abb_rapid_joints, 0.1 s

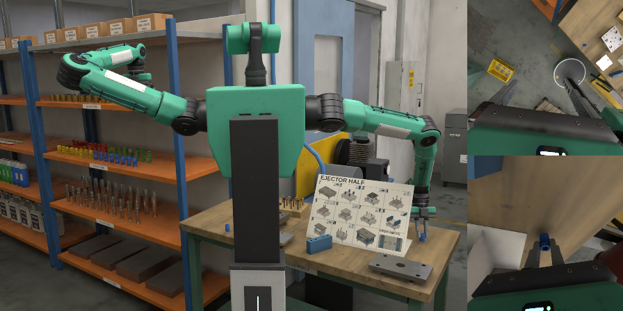R joints 57 69 -112 61 -76 60 -11, 348 -694 34, -38 1 -92, 0 -100 -1, 21. L joints 41 123 -18 120 125 -100 16, 301 503 643, 0 0 -100, 0 -100 0, 110. Torso joints 868. Base. Camera -1338 -62 773, 97 10 -22, 10 -99 -4
T_ROB_R: MoveAbsJ [57.2,68.6,-112.4,60.7,-76.1,60.3,-10.8], vmax, fine, tool0;
T_ROB_R: g_MoveTo 20.6;
T_ROB_L: MoveAbsJ [41.3,122.6,-18.2,120.2,125.1,-99.6,16.4], vmax, fine, tool0;
T_ROB_L: g_MoveTo 110.0;
Set_torso [867.7];
Set_base [0.0,0.0,0.0];

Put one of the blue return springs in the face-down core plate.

T_ROB_R: MoveAbsJ [57.8,69.0,-112.3,61.1,-76.5,60.9,-10.7], vmax, fine, tool0;
T_ROB_R: g_MoveTo 0.3;
Set_base [0.1,0.1,0.0];
